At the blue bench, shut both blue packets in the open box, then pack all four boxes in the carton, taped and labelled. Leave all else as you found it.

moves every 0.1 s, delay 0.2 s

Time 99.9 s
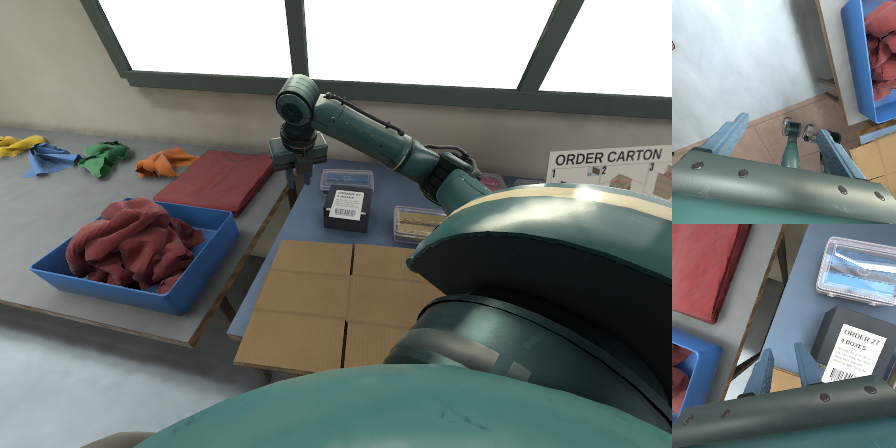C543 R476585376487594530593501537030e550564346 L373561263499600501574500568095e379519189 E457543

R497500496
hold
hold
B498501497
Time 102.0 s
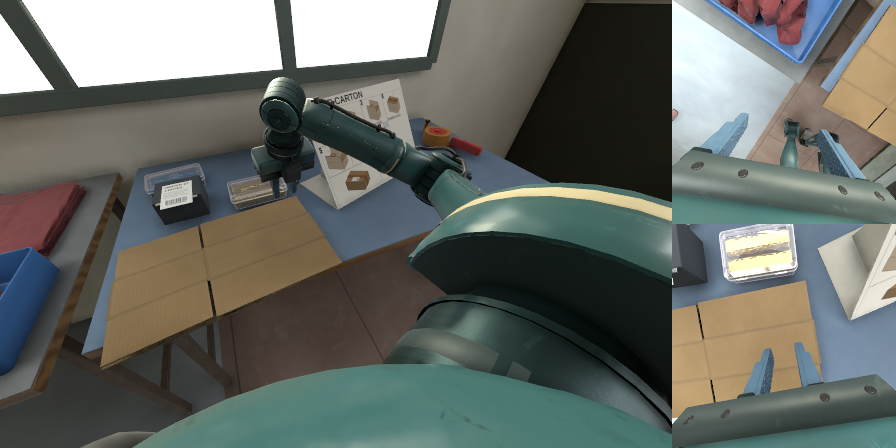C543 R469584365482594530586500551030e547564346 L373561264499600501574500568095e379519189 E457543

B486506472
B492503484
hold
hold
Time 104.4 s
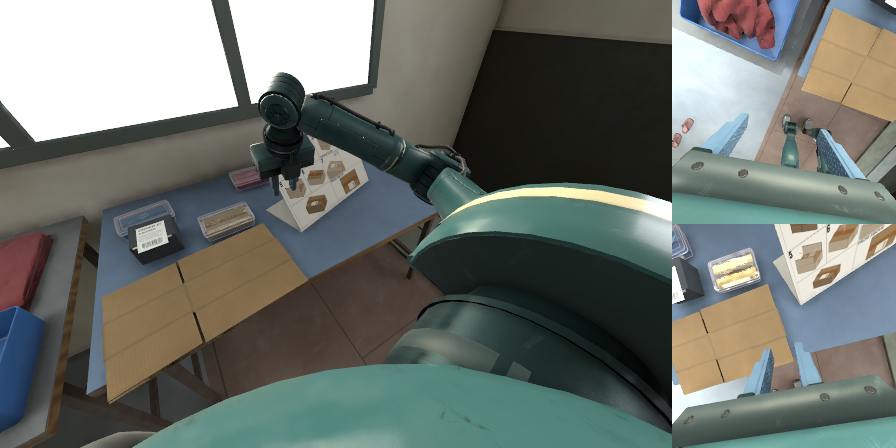C543 R469582365482594530586500551030e546563346 L373560263499600501574500568095e379518189 E457543

hold
hold
hold
hold
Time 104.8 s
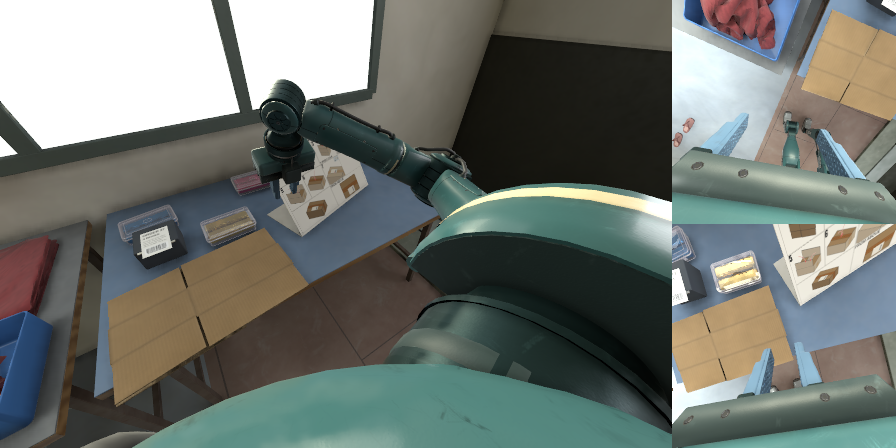C543 R469584365482594529586500551030e547564346 L373562263500600501574500568095e379520189 E457543

E502500
E518499
E548498
E581496
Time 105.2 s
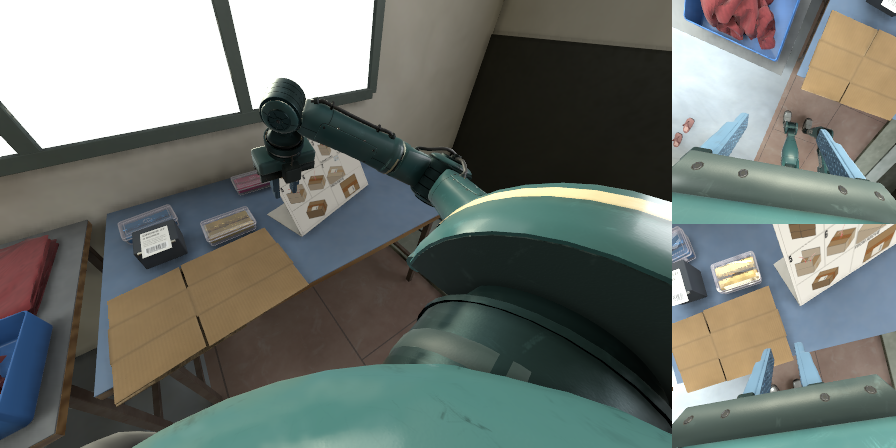C543 R469584365482594530586500551030e547564346 L373562264500600501574500568095e379519189 E457543

E607495
E617494
E609495
E584496
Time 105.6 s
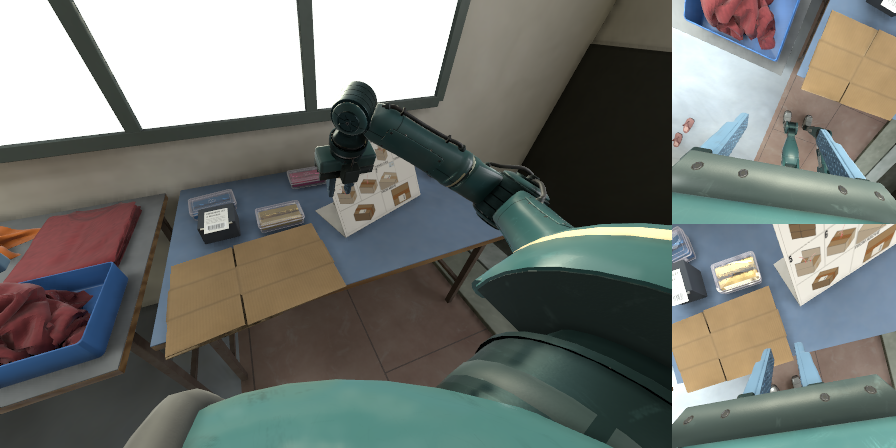C542 R509584368492594533597500524030e578564327 L388562298500600501590500544095e372520225 E474542

hold
hold
hold
hold
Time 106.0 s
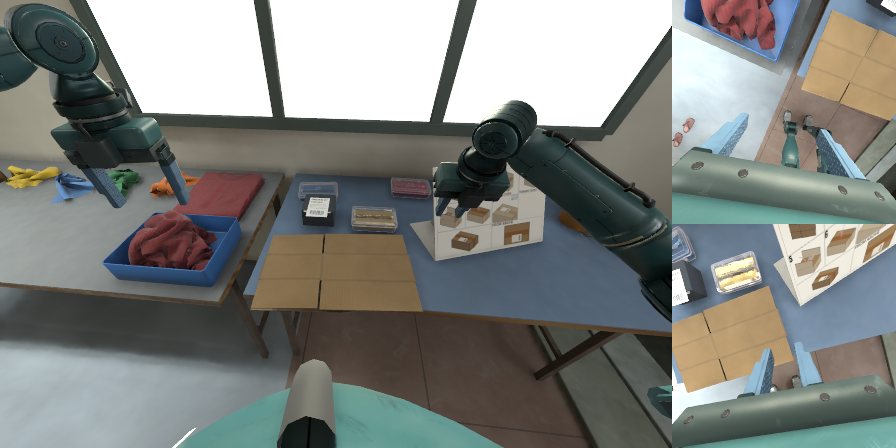C541 R562585353505594534599500484030e610565288 L424562335500600501600500505095e381520274 E497541

hold
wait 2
R497504498500500498500 L506513490498500491500
R494509496501500497500 L513529481496500481500
R492510495501500496500 L517543477496499474500
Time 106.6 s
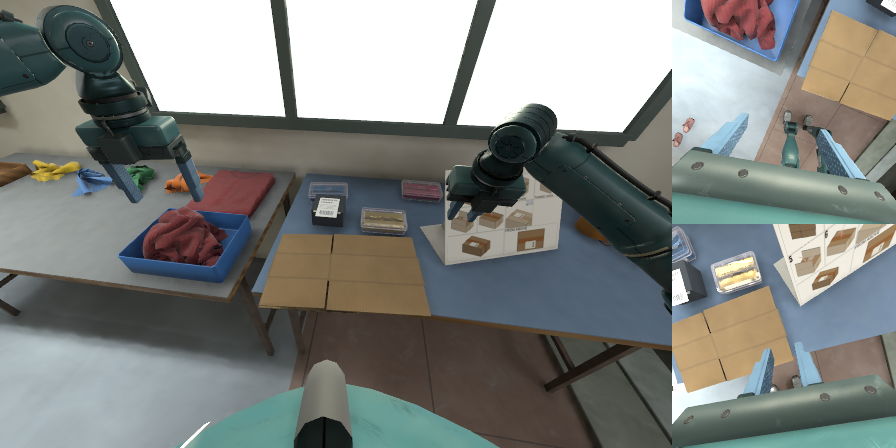C541 R565585351506594534598500482030e612565286 L426562337500600501600500503095e382520277 E498541

R493510495501499496500 L521552477497498472500
R493512494500499495500e498499502 L523557482500497475500e483530475
R492514494500498493500e498495504 L522558488504496480500
R491515493501497491500e496499505 L520558495508495485500
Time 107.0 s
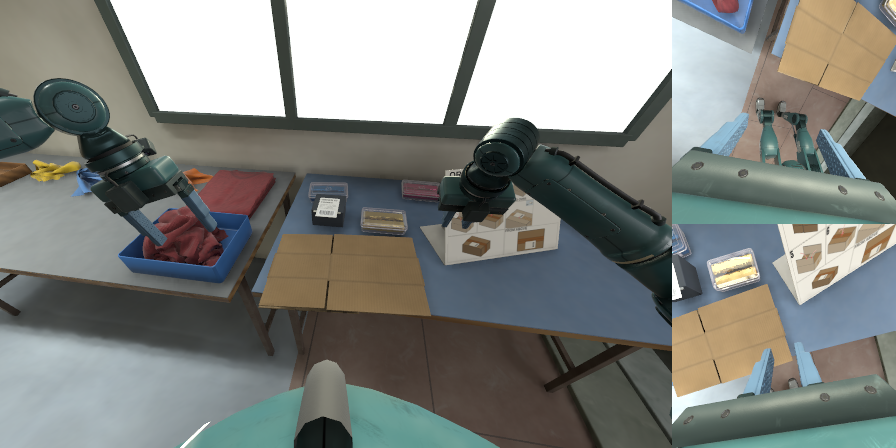C541 R563588350511593535598496482030e610567286 L432577330529596496596471504095e373533268 E498541

R490516492501496490500 L518558500510494490500
R489517492501496489500 L516554504512493495500
R489517493501496489500e490502509 L514549506514492499500
R491515493500495490500e492496509 L511540507514493501500
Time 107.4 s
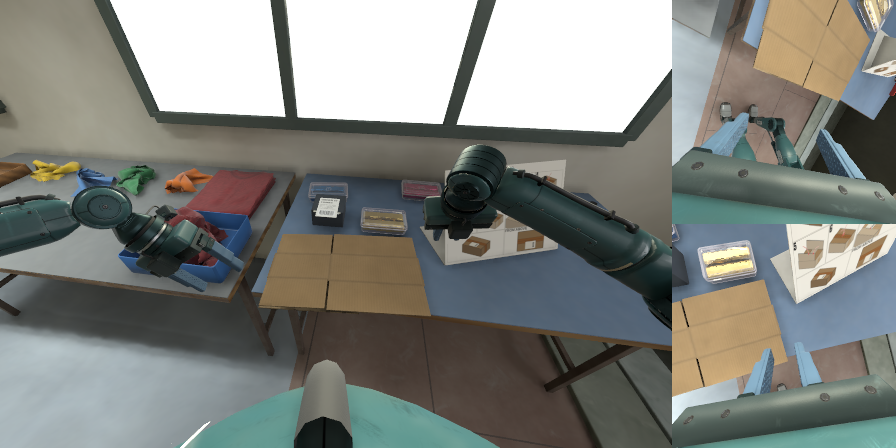C541 R559594347520591537598484486030e608566288 L442602326554584505584446506095e369543262 E498541

R493512494500494490500e493496508 L508530507512494503500
R493511494500494490500 L506521507510495503500
R493511494500494490500e493500507 L505517506509496503500
R493510494500493491500e493495508 L504514505508496504500
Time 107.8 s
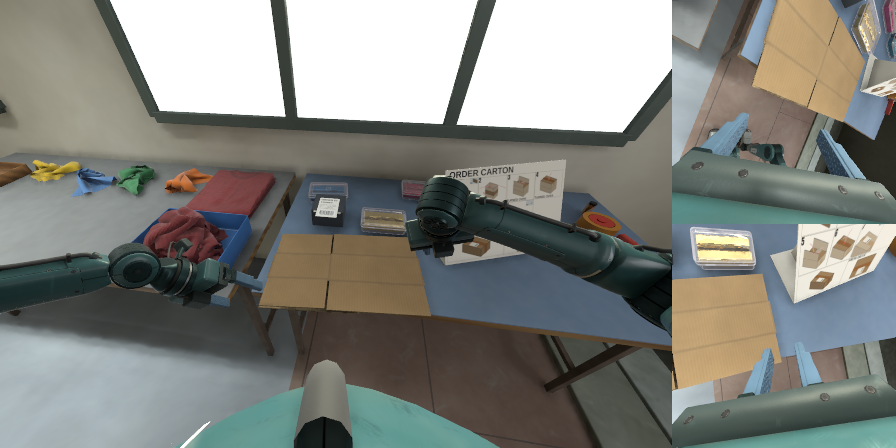C541 R555601344532586539595468492030e605566292 L447622328553580527583444504095e370548264 E498541

R494510495500493491500e493496507 L503512505507496504500e503509505
R495510495500494492500 L503511505507496504500e503509504
R494509495499494492500 L503511505507496504500e503514502
R494509495499493492500 L503510506508496505500
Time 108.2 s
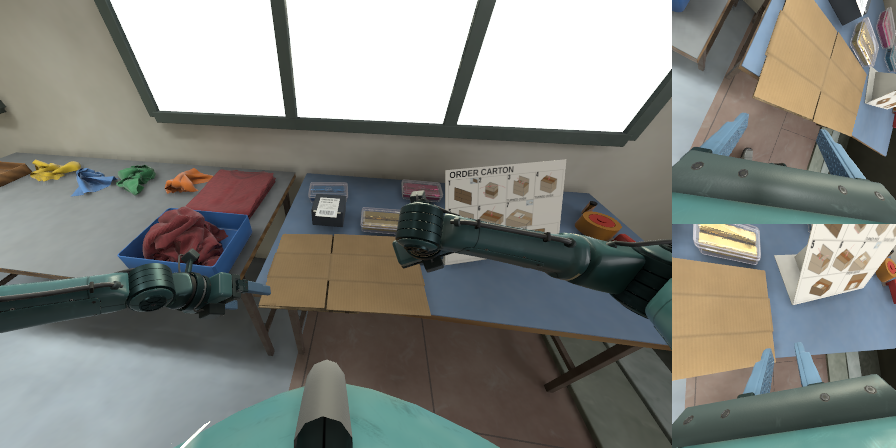C541 R551607341541580544588453503030e601565295 L449630331546578542586448503095e372552266 E498541

R494509496500493492500 L502510507509495506500
R494510495500491491500 L503510508511494508500
R493512494499489491500 L503510509513494510500
R493513494499489491500 L503508510515493512500
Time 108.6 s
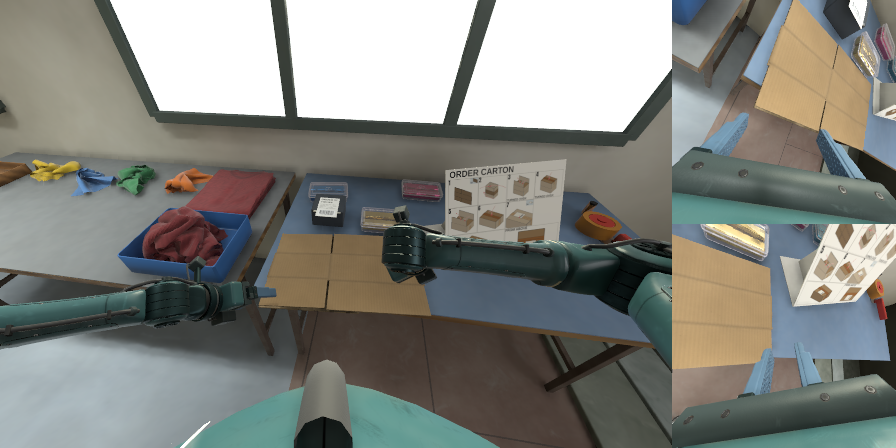C541 R549610339546574548581442511030e597567297 L451634334537576554589454503095e374559267 E498541

R493512494499489490500 L503506512517491514500
R492512494499488490500 L504501512519491516500
R492513494499487491500 L504495512520490519500e527527517
R493513494499487492500 L505488513520490521500
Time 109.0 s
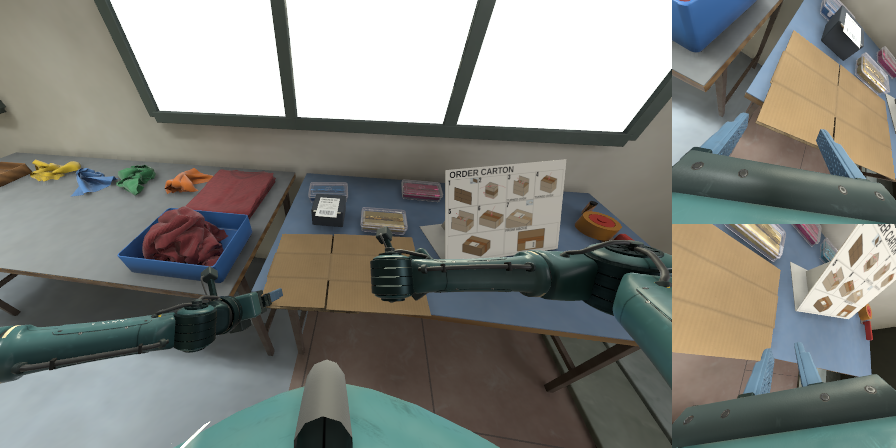C541 R545616336548568555568431525030e594569299 L452638338517567572595470505095e380572270 E498541

R493513494499486492500 L508481512519491523500
R492514494499486493500 L514470513517491525500
R492513494499486493500e495499503 L522461515513492526500e544510531
R493513494499485494500 L535462518503497521500e544499534
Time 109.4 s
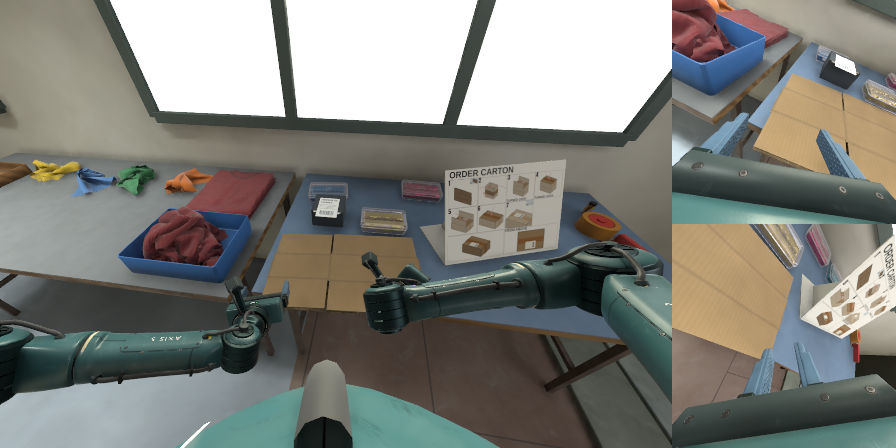C541 R542622334545562564552423538030e591570300 L455633344488543589599497514095e392583277 E498541

R493513495499485495500 L545470521491502514500e541492532
R493513495499485495500 L552485523482506505500e539491527
R492512495499485496500e503503497 L554501524476508497500e536491521
R493511495499486497500e505504496 L554513523473509491500e534493516
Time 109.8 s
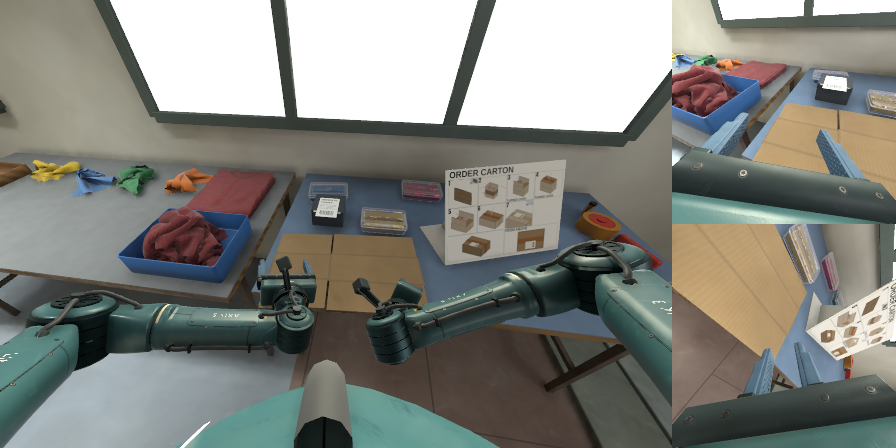C541 R539628331536559572534420549030e590570301 L469618351473532591594527519095e411584291 E498541

R495510495500488497500e504501497 L554521522472509488500e534495512
R496508496500490498500 L551526521473509486500e535497509
R496507497500491499500 L546526520475508486500
R496506497500492499500 L534521515481506488500
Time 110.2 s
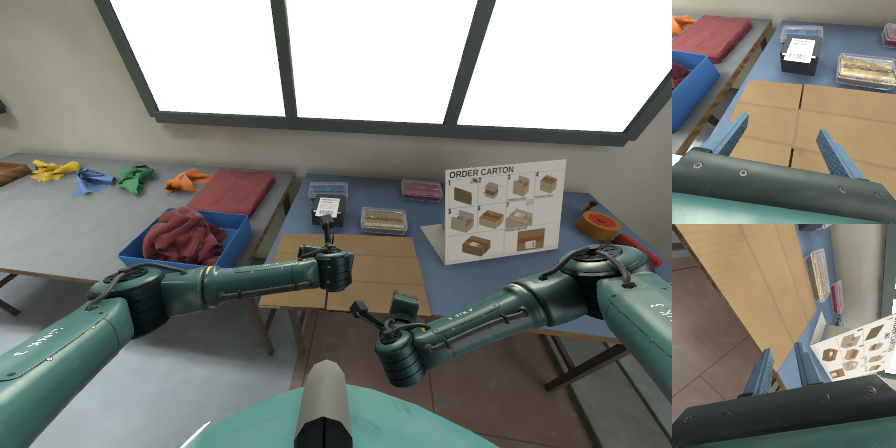C541 R536632329523558578519418555030e591571300 L493622361488567573598521497095e428581299 E498541

R497505497500493499500 L522514509488503492500
R498503498500495500500 L510508505494502496500
L503503502498501498500
hold
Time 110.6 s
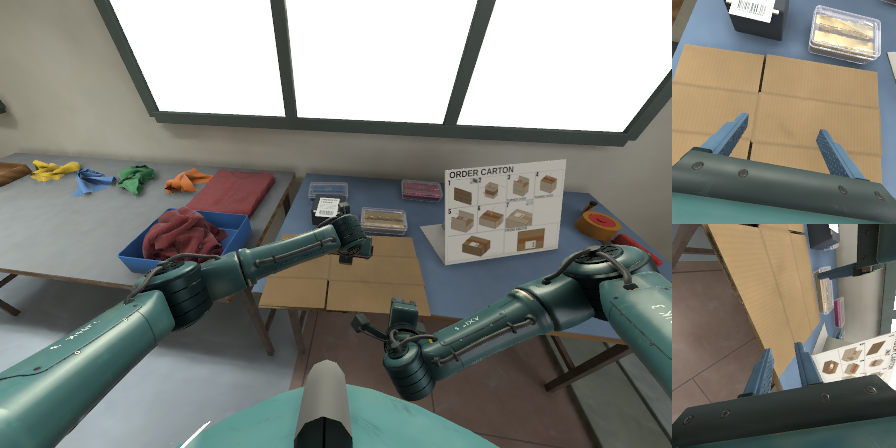C541 R534635328515557581511418556030e592571299 L508630368505585553599503485095e441580300 E498541

hold
hold
hold
L500513498500498500500
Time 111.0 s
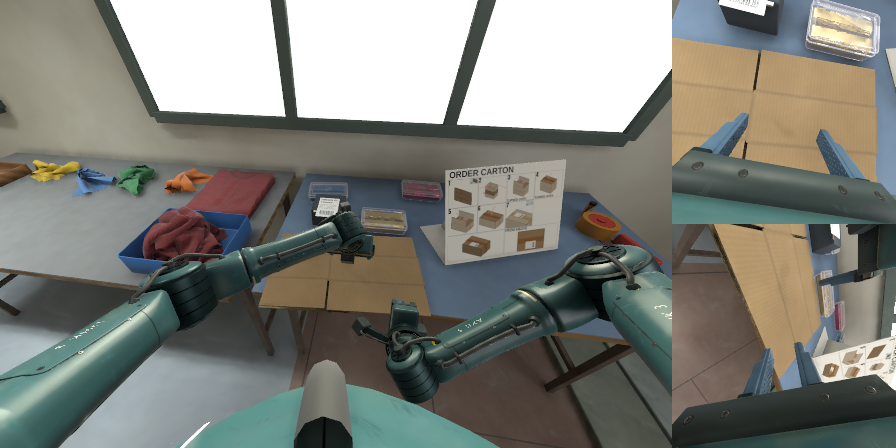C541 R534636327513557581509418557030e593570299 L510632368508587549599500484095e442580301 E498541

L501526496500496500500
L502531495500495500500
L502528496500495500500
L502525497
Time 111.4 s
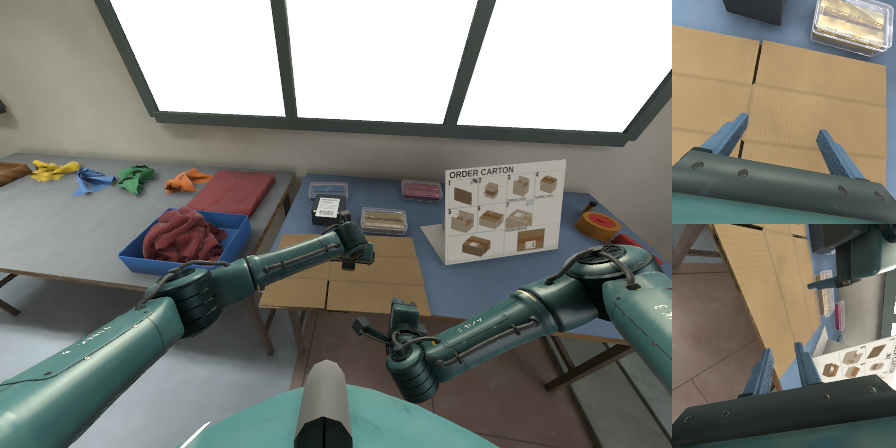C541 R534636328513557581509418557030e593570299 L510639367506587549599500488095e443583299 E498541

L501521498500498500500
L500516498
L500513499e503501499
L500507500
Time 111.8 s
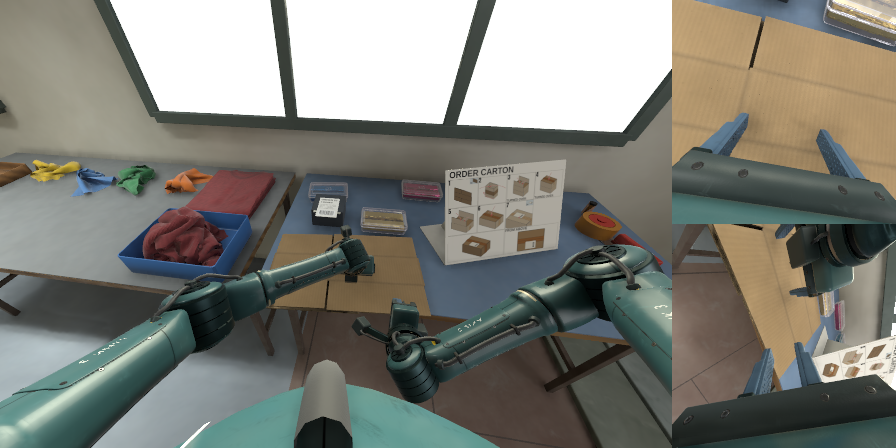C541 R534636328513557581509418557030e593570299 L511650366504587550600500493095e448587296 E498541

L500505500500500500500
hold
hold
L500505504499501500500
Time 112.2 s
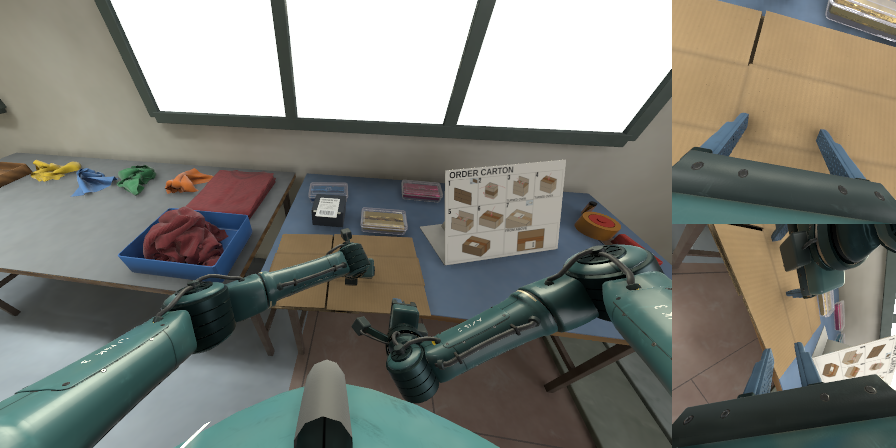C541 R534635328513557581509418557030e593570299 L511651366504586550600500492095e449587296 E498541

L500505508499503500500
L499505510500504500500
L499505510500503500500
L498505510500503500500
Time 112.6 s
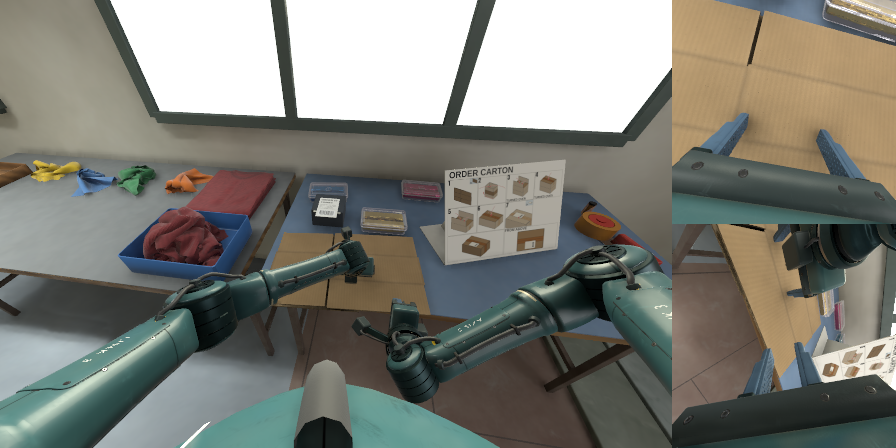C541 R534635328513557581509418556030e593570299 L511651368505587550600500490095e449586297 E498541

L498505510500503500500
hold
L498505503
hold
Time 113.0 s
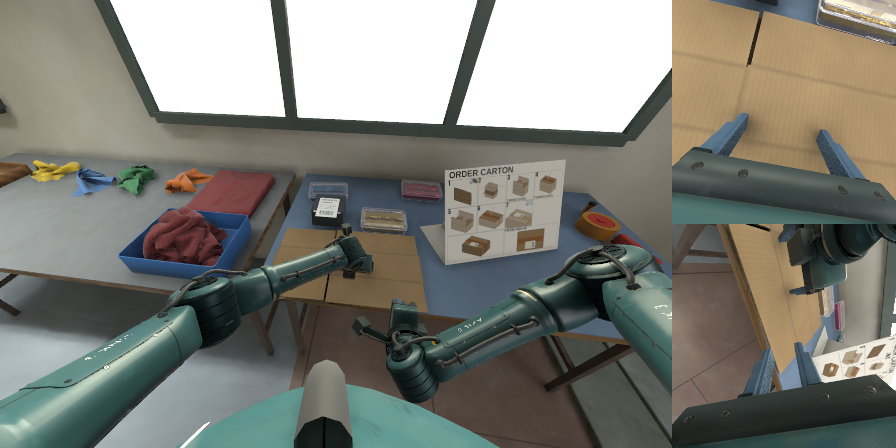C541 R534635328513557581509418556030e593570299 L511651372508586550599500485095e451585297 E498541

hold
R501512508499499500500
R502523515500498500500
R503526517500498500500e496504500
R502524514499498500500
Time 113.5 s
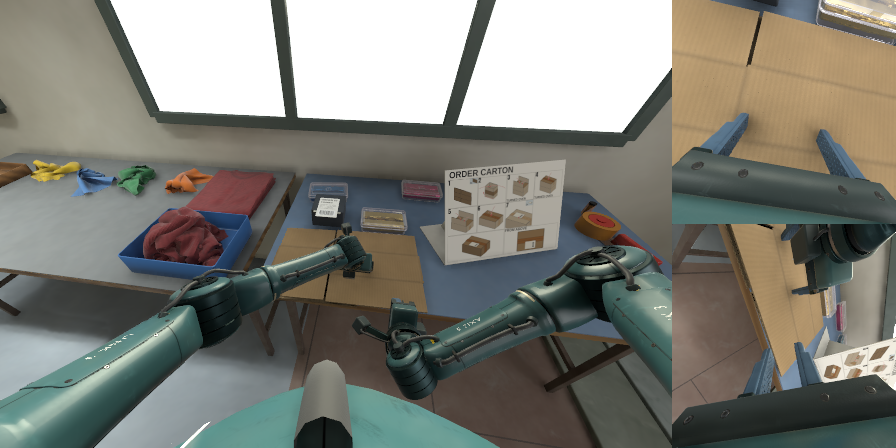C541 R534639330512557581509418557030e593571299 L511651372507586550599500485095e451585297 E498541

R501519511
R501515507500499500500
R501509504
hold
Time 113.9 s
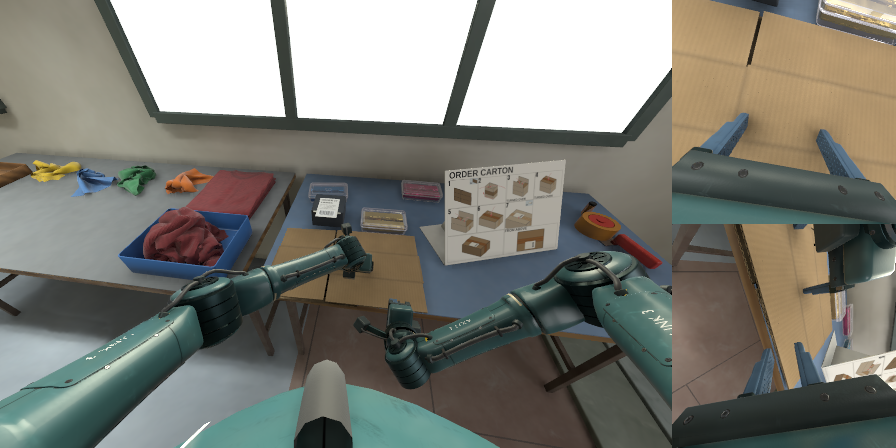C541 R535648336510557581507418557030e591573299 L511651372507586550599500485095e451585297 E498541

hold
hold
R501504505
R502506509
R502505510
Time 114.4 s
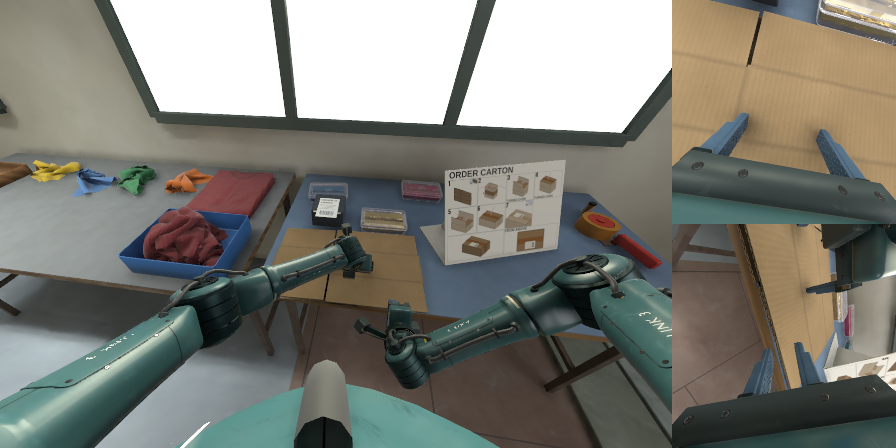C541 R535650336510557581507418557030e591574298 L511651372507586550599500485095e451585297 E498541

R501503511
R501501512
R501499511
R501494507
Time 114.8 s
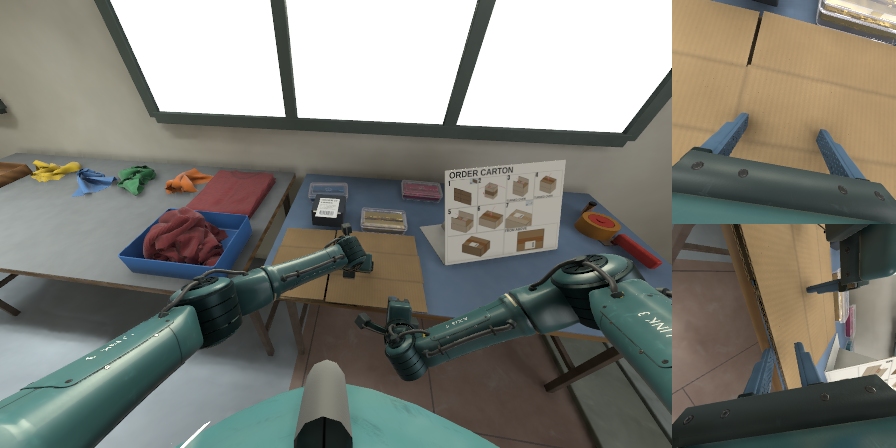C541 R536652340510557581507418557030e590574299 L511651372507586550599500485095e451585297 E498541

R501490504e503491503
R501487507e502490504
R502488513502500500500e502491503
R502493518506500499500
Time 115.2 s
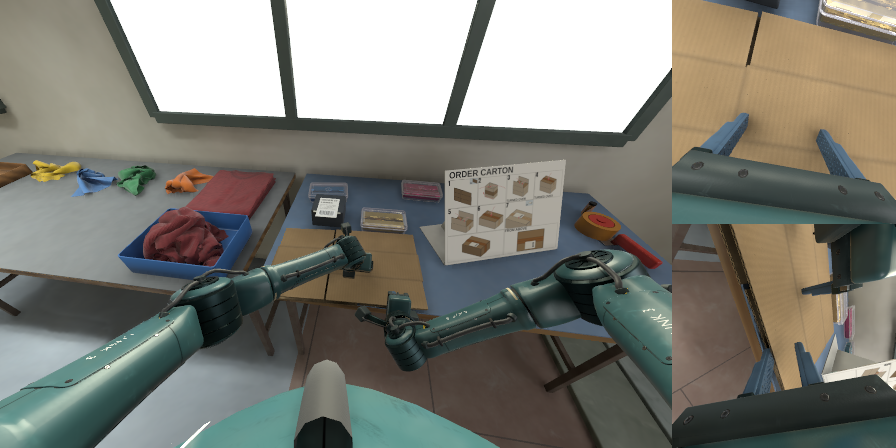C541 R536650342510558581507418558031e591572299 L511651372507586550599500486095e451585297 E498541

R502497519509500499500
R501499513507500500500
hold
hold
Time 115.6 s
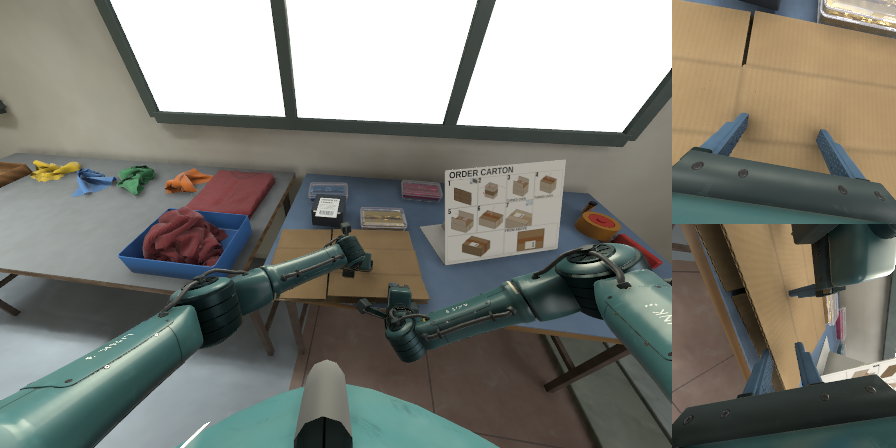C541 R537647348510553584506415552031e590571300 L511651373507586551599500486095e451585297 E498541

R500498503501501500469
hold
hold
hold
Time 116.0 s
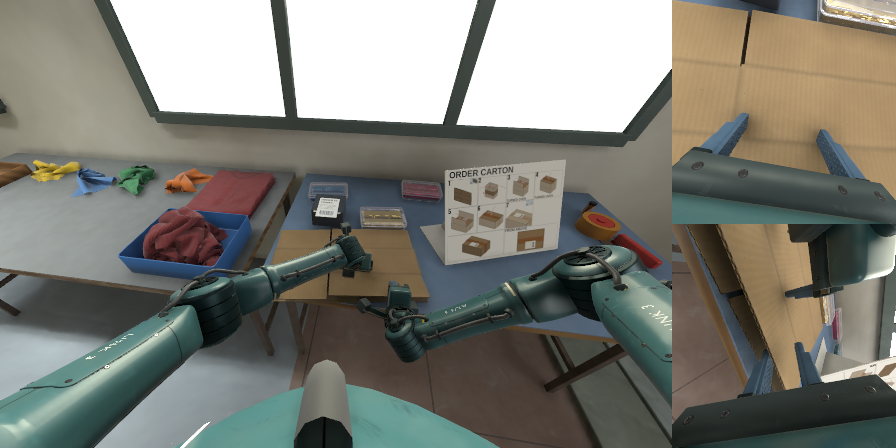C541 R537647349511551585506414551026e590572300 L511651373508586551599500485095e451585297 E498541

hold
hold
hold
hold
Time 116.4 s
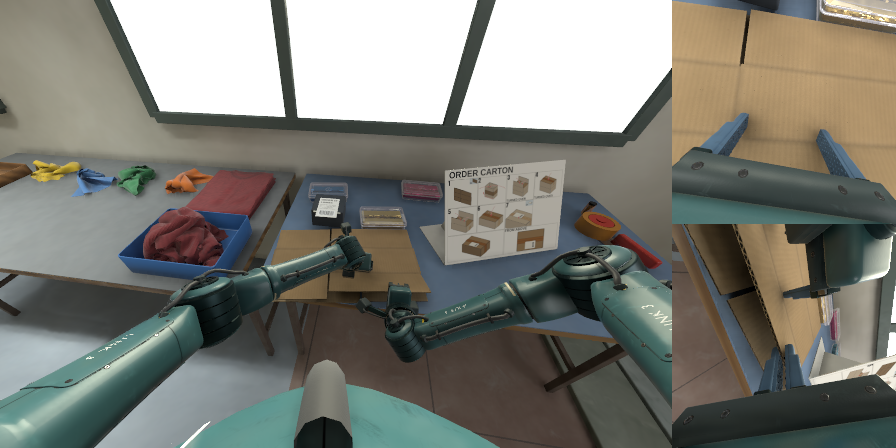C541 R537646349511550586505413549006e590572300 L511651373508586551599500485095e451585297 E498541

R499502502499501501511
hold
hold
hold
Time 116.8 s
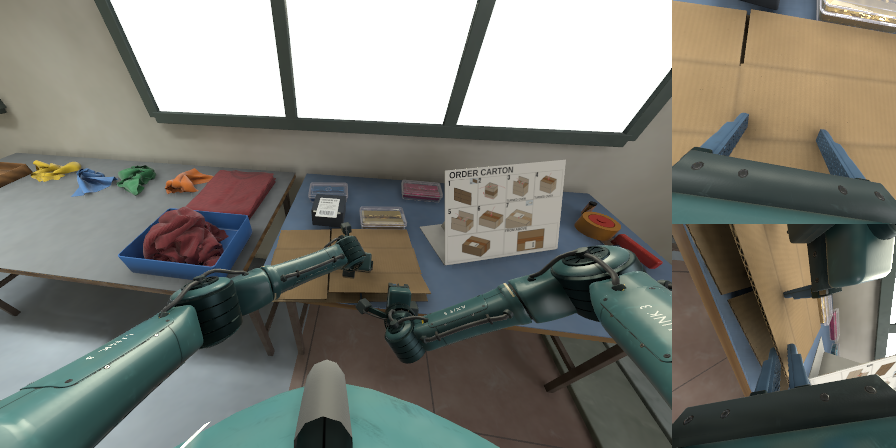C541 R537647349511549586505413549012e590572300 L511651372508586551599500485095e451585297 E498541

R500499502500500501500
hold
hold
R502499506500498500509
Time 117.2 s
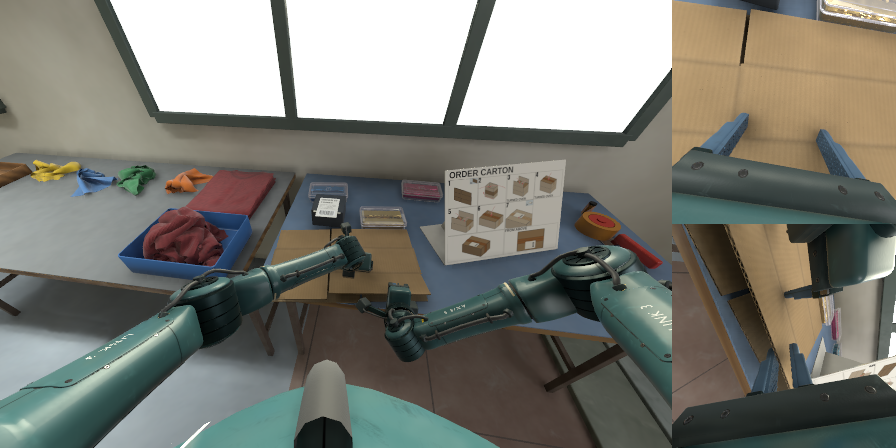C541 R537647349511550586506414550017e590572300 L511651372508586551599500485095e451585297 E498541

R504499510500496500500e508497497
R505498513501496500500e510499495
R505499512501496500500e510500494
R505498512501495500500
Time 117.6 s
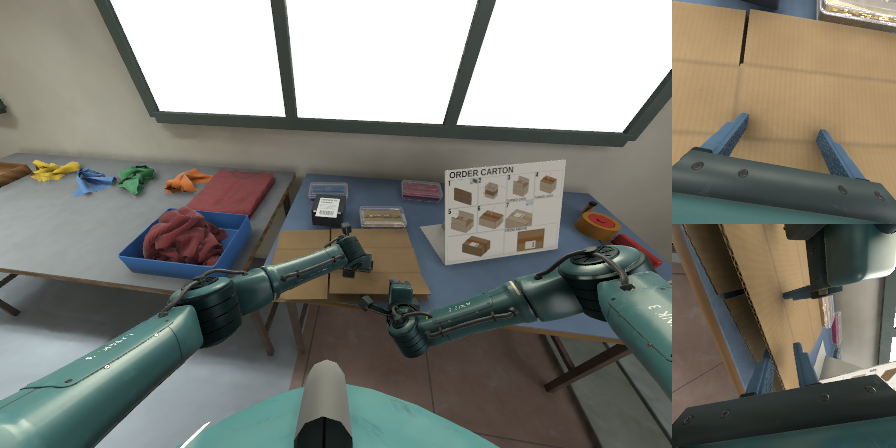C541 R538647351507551586504414551027e592571299 L511651372508586551599500485095e451585297 E498541

R505498512500496500500
R503498509
R501498505501499501500
hold
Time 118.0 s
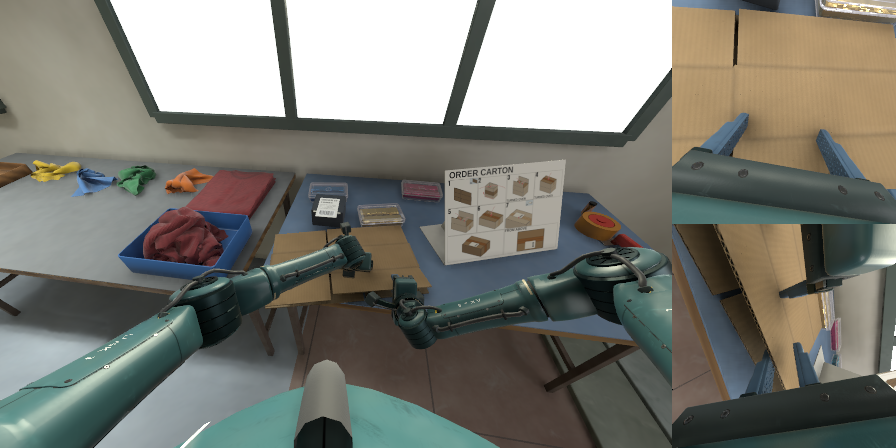C541 R540647355502551586501414551027e595570298 L511651372508586551599499486095e451585297 E498541

hold
R500499503500501500473
hold
R499498503501500500500
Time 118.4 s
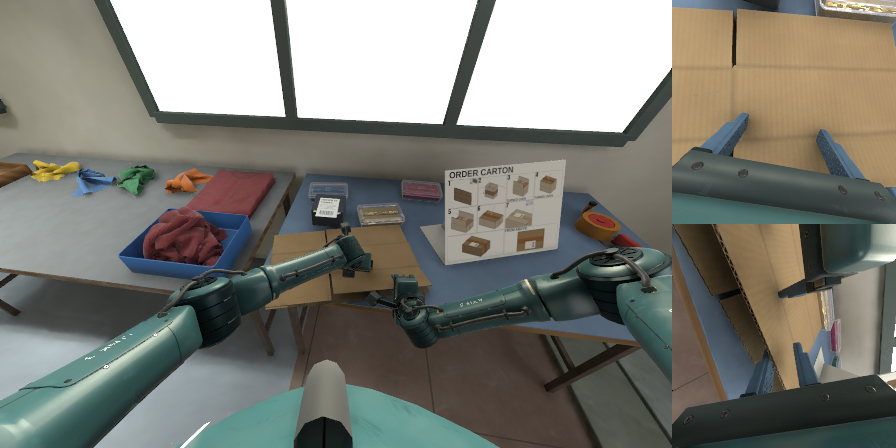C541 R540647355501551586501414551027e596570297 L511651372509586551599499486095e451585297 E498541

R499498504
hold
hold
hold
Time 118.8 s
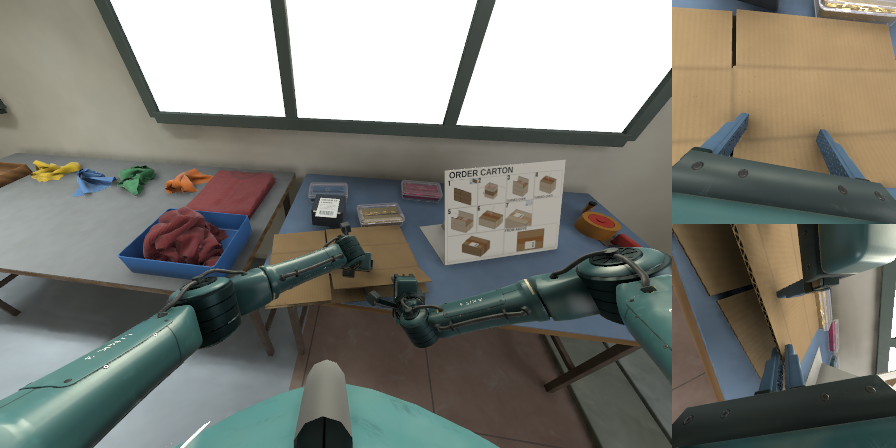C541 R540646356501549587500413549004e596570298 L511651373508586551599499485095e451585297 E498541

hold
R499503500 L499495498498493501460
L499483498498486500460
L501472496502485500460
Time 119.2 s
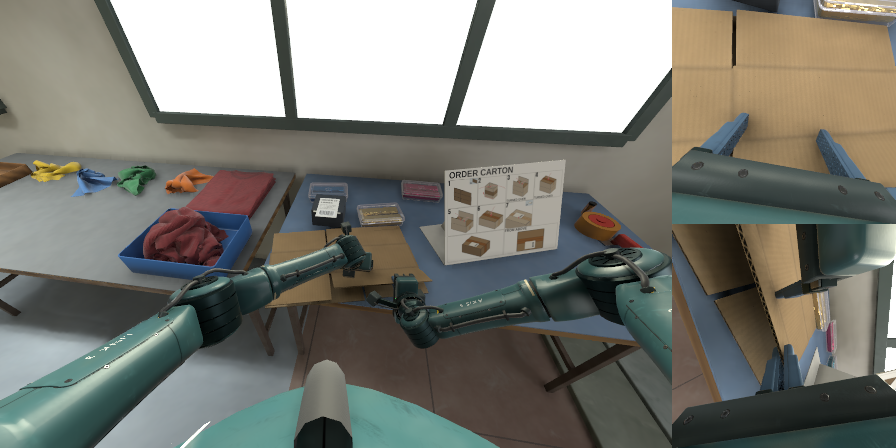C541 R540646356501548588499412548003e596570297 L511650373507586551599500487095e451585297 E498541

L501471488505487500460
R502502497497500501500 L501477475509493500460
R504502496497500500500 L501486462513499500460e472512495
R505501493497500499500 L501490456515502501460
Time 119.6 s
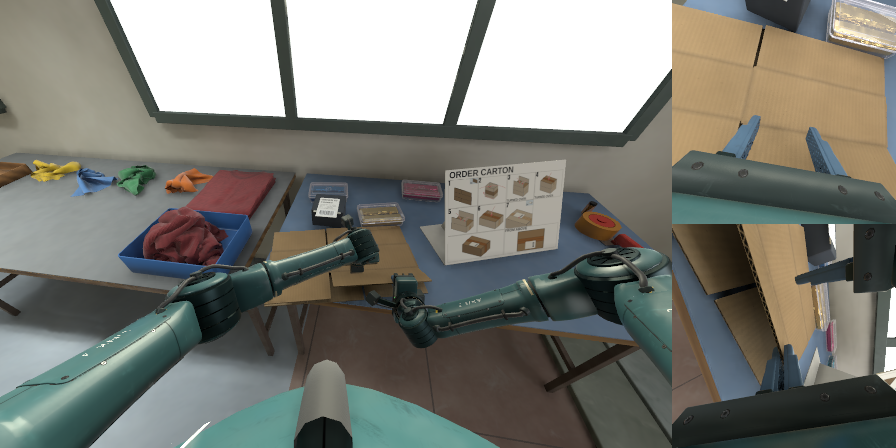C541 R540646356501548588500412548003e595570297 L511639368497583555600499507060e451584298 E498541

R507500492497500499500 L501491455516504501460
R508499492498499498500 L501491455516505501463
R507498493498499497500 L500491455515504501500e488511490
R506498493e509500493 L501491455515504501500e493510491
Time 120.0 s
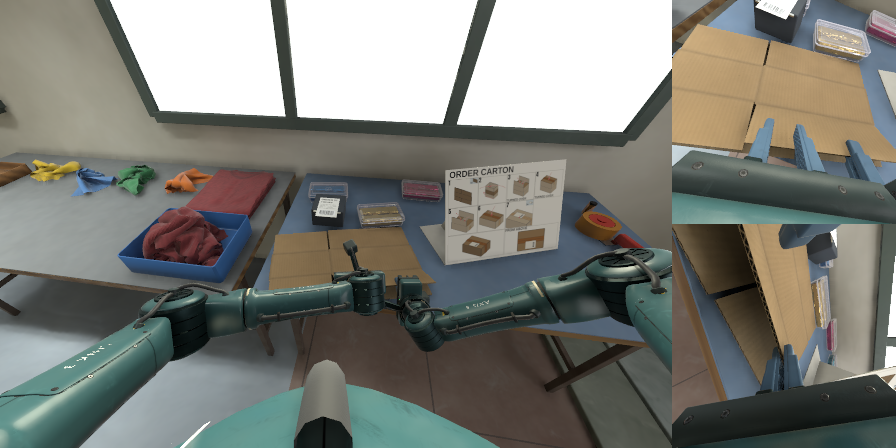C541 R542645354501549587499413549003e598569296 L511635351498570571600499504028e440589295 E498541

R507499493498500498500e510502491 L501491458515504501500e497510491
R505500495e507501494 L501495473510503501500
Re502499499 L500499491
hold
